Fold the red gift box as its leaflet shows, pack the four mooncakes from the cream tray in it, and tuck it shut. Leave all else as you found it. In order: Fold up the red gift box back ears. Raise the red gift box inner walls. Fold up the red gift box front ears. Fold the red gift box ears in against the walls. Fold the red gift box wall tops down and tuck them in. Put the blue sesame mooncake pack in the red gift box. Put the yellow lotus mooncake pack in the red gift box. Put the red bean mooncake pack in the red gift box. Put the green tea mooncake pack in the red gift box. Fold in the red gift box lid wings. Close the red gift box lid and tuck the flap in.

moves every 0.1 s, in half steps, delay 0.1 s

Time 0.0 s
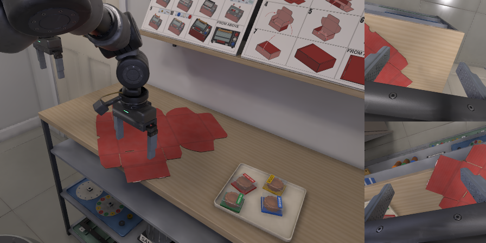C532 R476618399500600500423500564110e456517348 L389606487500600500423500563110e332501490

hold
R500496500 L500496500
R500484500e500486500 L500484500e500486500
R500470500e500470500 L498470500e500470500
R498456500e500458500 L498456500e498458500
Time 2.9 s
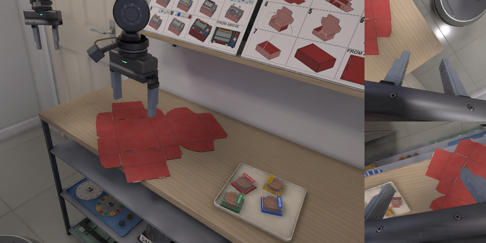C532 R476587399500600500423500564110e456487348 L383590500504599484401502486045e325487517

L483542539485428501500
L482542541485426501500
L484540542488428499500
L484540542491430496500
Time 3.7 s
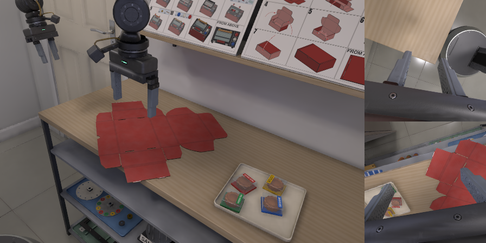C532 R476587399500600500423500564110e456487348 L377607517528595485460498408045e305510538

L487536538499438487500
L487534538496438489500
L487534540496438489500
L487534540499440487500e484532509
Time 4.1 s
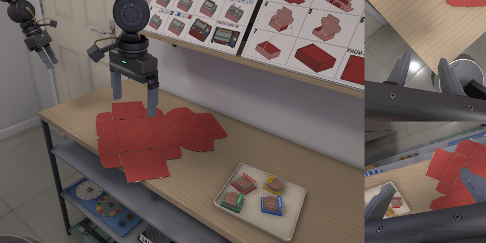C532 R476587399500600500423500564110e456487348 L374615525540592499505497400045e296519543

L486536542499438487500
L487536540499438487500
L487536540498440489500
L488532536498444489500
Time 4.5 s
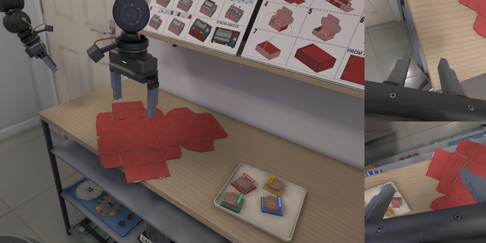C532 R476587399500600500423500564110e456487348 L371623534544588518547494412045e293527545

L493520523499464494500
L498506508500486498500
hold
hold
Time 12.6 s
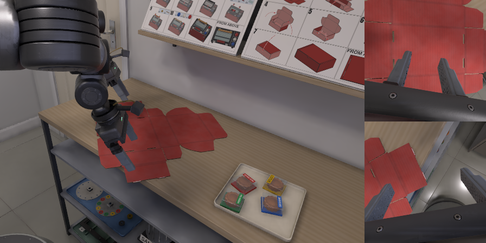C532 R475626407539591513511509401110e460531345 L455626489550586498512491401045e398530534

R498500500 B527502560
B522501548
B516501532
R497498493 L497496493 B509500518
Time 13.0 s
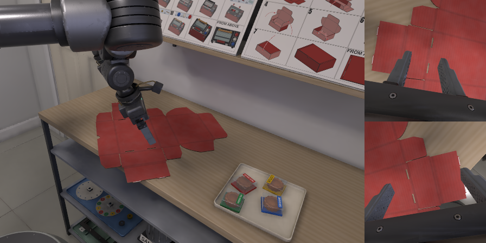C532 R482626435537591519528508404110e479531373 L449627512550586506528491404045e383530548

hold
R500498492 L501496494
L501498496
hold
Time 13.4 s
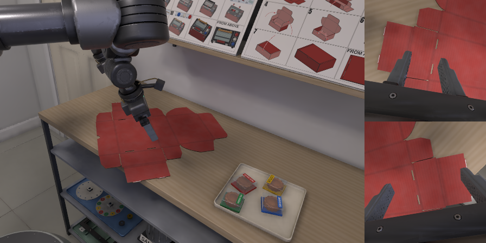C532 R483626437536591520529509405110e482531378 L448626513550586508530491405045e381530550

hold
hold
hold
hold
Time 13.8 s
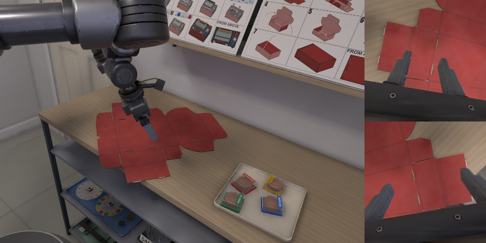C532 R483626438536591520529509405110e482531378 L448626514550586508530491405045e382530550

R514518503500500502460 L519518506
R529540509500500502460 L542540516
R540560511499500504460 L561556520
R546564515499500504460 L569560522
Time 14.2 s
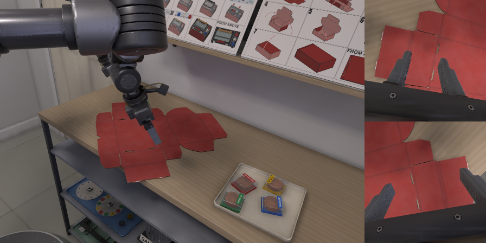C532 R487631438535592519529509405100e482534377 L453632516550586508530491405045e383534549

R548566515499498504460 L569562522
R546566515499498504466 L569562522e538546470
R544564512499500504500 L566560523
R542560512499500504500 L563560523
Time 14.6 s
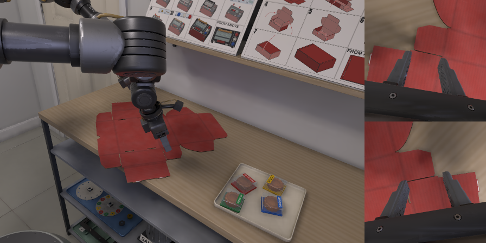C532 R497646442532593518530508405049e482545378 L468645520549587508530491405045e391544543

R527552508 L546554515
R511540505 L527544508500500498500e506552483
R503526503 L509530504e497542493
R500516500 L500520502
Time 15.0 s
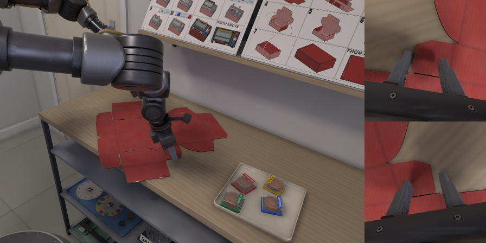C532 R502656443530594518530509405045e481553381 L477656523550587508530491405045e396555537

R498514500 L498512498
R500512500 L500510498
L502506498
R500508500
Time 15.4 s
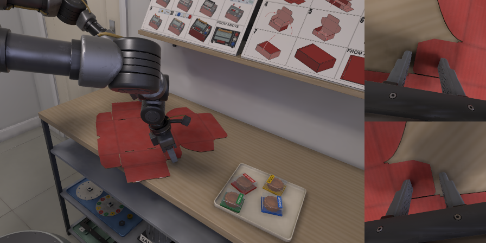C532 R502658443531593518530508405045e480555381 L476658523550586508530492405045e396559536

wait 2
R500504500 L502504500
R500502502 L502502498
R497500514 L505500487
R492498525 L508498475
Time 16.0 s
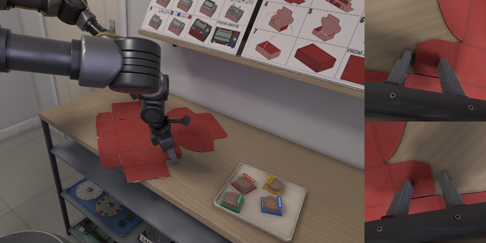C532 R502658443531593518530508405045e480555382 L476658523550586508530492405045e396558536

R493494521 L507494479
R495486511e501486506 L505486489
R495474513e503474503 L505474487
R494464517 L504464482
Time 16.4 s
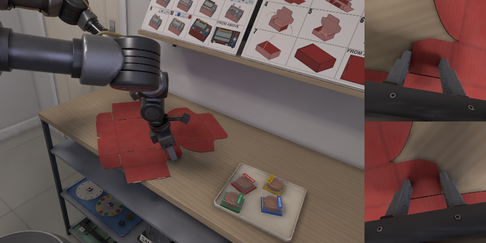C532 R501657445531594517529507405046e479555384 L477657521550586509530493405046e397558535

R490454524 L506458475
R490458526505498503500 L506460473494502499500
R497492505515498506500 L501492496484502496500
R505530477525500508500 L493530523475502492500
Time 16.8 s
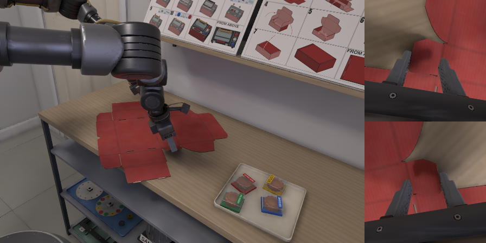C532 R500649448531594517529508405046e480549385 L478648519550586509530492405046e397553536

R509544469529500509500 L491546531473500492500
R509532479527500508500 L495534521475500492500
R497510503527500508500 L501510496473500492500
R490490524527500508500 L503490476473500492500
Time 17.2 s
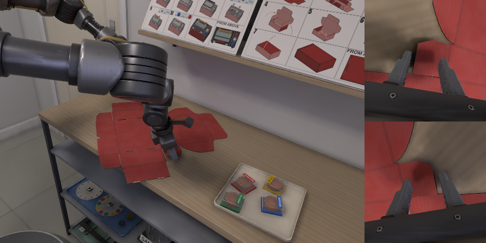C532 R502655444526591533529526408045e483555370 L477655523554584494529475408045e390560542

R488472534527500508500 L508472465473500492500e483500511
R487462538527500508500 L511462461473500492500e485494511
R485460546521500507500 L515462452479502493500e497494503
R484468552514500503500 L516470446487502495500
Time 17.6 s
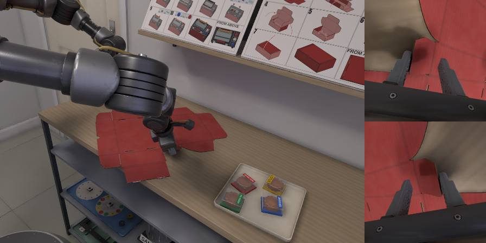C532 R500651450521584550526544414045e483557362 L478650517559578479527456414045e386561544

R484478554508498502500 L516478446
R485490548 L513490452496500499500
R485500548504500501500 L515500452494500499500
R485510546508502502500 L515510454492500498500
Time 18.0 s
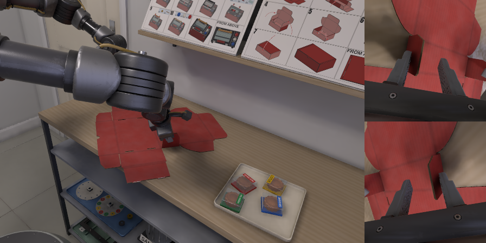C532 R496646460518581555526550418045e483557367 L481645507561575473525450417045e388560542

R487518540512500503500 L512518458490500498500
R490524535512500503500 L510524465488500497500
R492528525508500502500 L508528475
R494526517 L506528483497500497500
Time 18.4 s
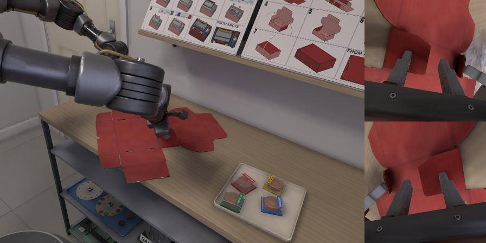C532 R494649469517578561525556421045e481563372 L484649498562572468525444421045e391566539

L502516492
R500500500 L498500500500500500500
R502478492496500499500e508472500 L496478507505500503500
R506456481490500498500 L494456519511500505500
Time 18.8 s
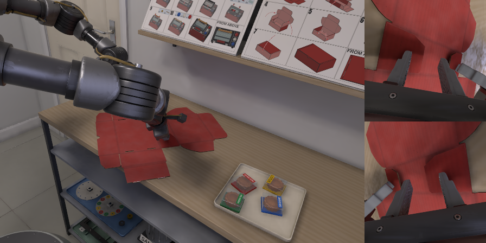C532 R493652471517577562525557422045e480566374 L485652496563571468524443422045e391569537

R509438459486500497500 L485438538514500503500e489436530
R506432438484500496500 L471432555516500504500e479428538
R496446419479500493500 L452446565521500507500
R483466404471500491500 L433466569526500510500
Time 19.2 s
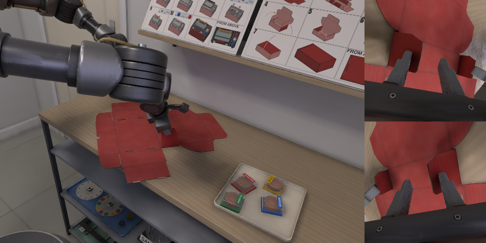C532 R494641463519581555526550417045e483553370 L482641503561575474525451417045e389557543

R470490397467500490500 L419492568530500511500
R465506395467500490500 L413506568533500510500
R461516395465500490500e502470500 L409514565533500510500e461470528
R465522395465500490500e499476512 L413518564533500510500
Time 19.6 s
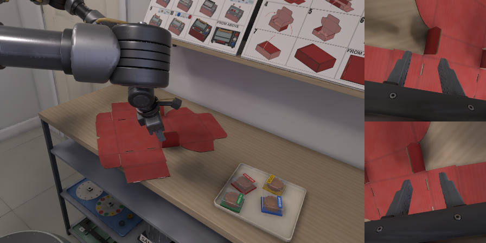C532 R489637443525589537529530409045e485544364 L466637517555583491528472408045e380548551

R475538404473500494500 L428536563525500508500
R487558415482500496500 L443558561517500508500
R498568436490500498500 L466566550
R505560460 L486558534
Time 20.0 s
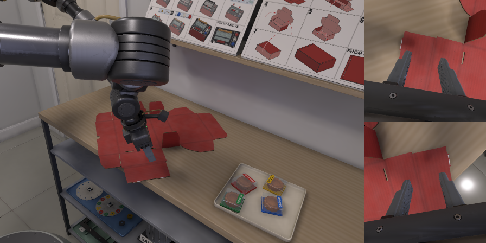C532 R484645422530593520530511405045e485544362 L450645531550586507530490405045e373547555

R505538479 L493536521
R502512492 L496512507
hold
hold
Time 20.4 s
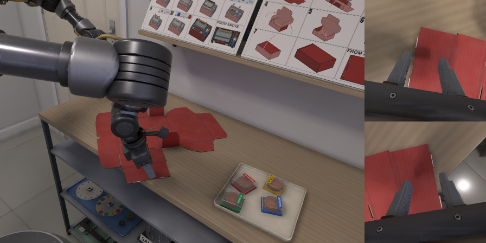C532 R485653417530593518530509405045e485550359 L448653536550586508530491405045e371552555

hold
hold
hold
L502498498
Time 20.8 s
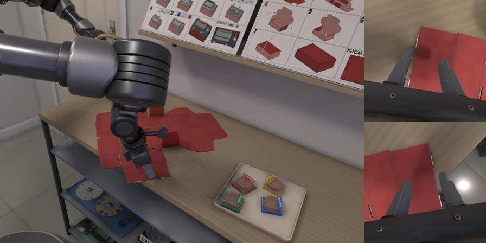C532 R485653417530593518530509405045e485550359 L448653535550586508530491405045e371552555

hold
hold
hold
R502516500 L498518500
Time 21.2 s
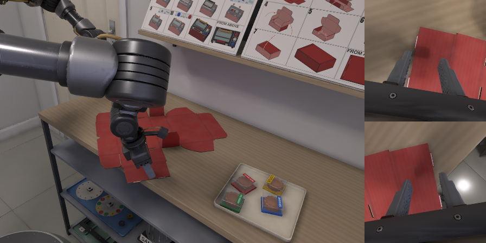C532 R485653417530593518530509405045e485550359 L448652535550586508530491405045e371552555

R502528498 L496532499
R500528498 L496530499
R500518500 L500516498
R495506511 L503508486
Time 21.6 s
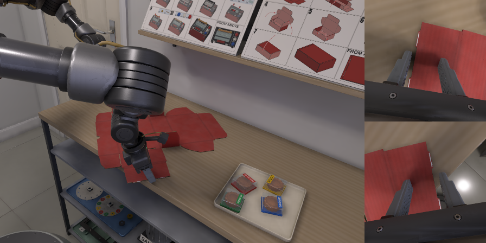C532 R485658417530594518530509405045e484553359 L448657535550586507530491405045e371555554

R493500521 L507502477
R496494519 L507494477
R498484510 L505486487498500500500
R495470511e502476509 L505472487
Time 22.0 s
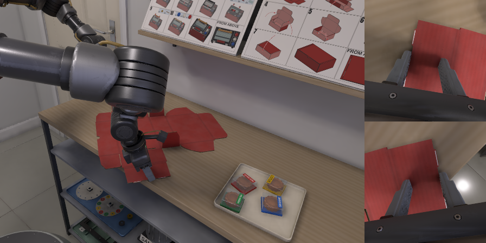C532 R485657419531594517530508405046e484554362 L448657533549587509530493405046e373556553

R494460517e504468511 L504460481e503472503
R492454525e503466515 L508454473e510466500
R489454530 L512454466
R488462536 L513462462
